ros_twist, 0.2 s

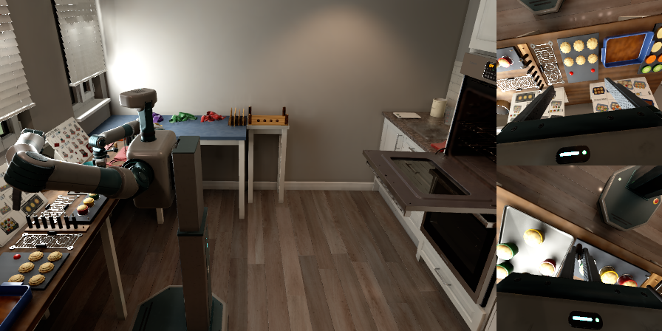R 432 -351 95, 0 0 -100, -28 96 0, 17. L 479 271 356, 33 -1 -94, 1 100 -1, 126. Base. Camera -367 1487 1057, -1 -91 -42, -100 1 1

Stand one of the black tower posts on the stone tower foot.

right_twist: {linear: {x: 0.000, y: -0.001, z: -0.020}, angular: {x: 0.00, y: 0.00, z: 0.00}}
right_gripper: {position: 0.000}
left_twist: {linear: {x: 0.000, y: 0.000, z: 0.000}, angular: {x: 0.00, y: 0.00, z: 0.00}}
left_gripper: {position: 0.126}
cmd_vel: {linear: {x: 0.000, y: 0.000}, angular: {z: 0.00}}
